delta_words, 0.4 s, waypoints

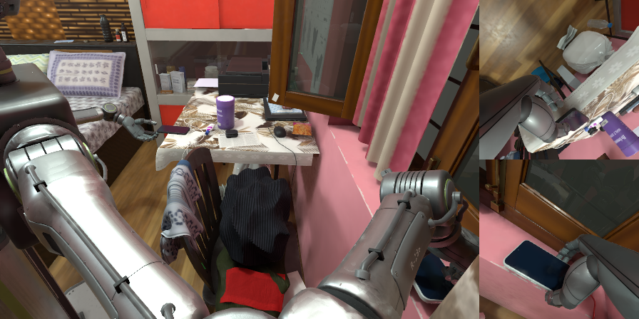R 363 457 295, 2 100 5, 100 -2 -6, 72, tips 18 11 148, 28 101 149, 7 100 149, -12 51 67, -26 50 60. L -455 636 1278, 98 -11 -18, -13 -99 -11, 37, tips 18 -28 148, 25 -84 149, 5 -83 149, -15 -84 144, -33 -86 130. Camera 1400, 0 55 84, 100 0 0

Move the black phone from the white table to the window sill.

R right 1 near 2 tipaway 0 close 15t504539493i499480498m500481496r500499500l500500500 L right 1 tipaway 0 close 1t500500500i500501500m500500500r500500500l500500500
